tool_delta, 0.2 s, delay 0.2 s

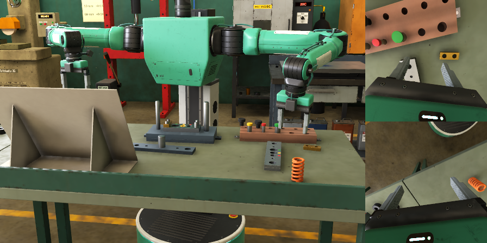R -463 329 1734, 0 100 -1, 91 0 -42, 110. L 370 399 1340, 3 99 15, 84 6 -55, 75. Base. Camera 474, 0 27 96, 100 2 0

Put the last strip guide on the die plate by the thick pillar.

R500500500500500500500 L512566527497504480500 B500500500
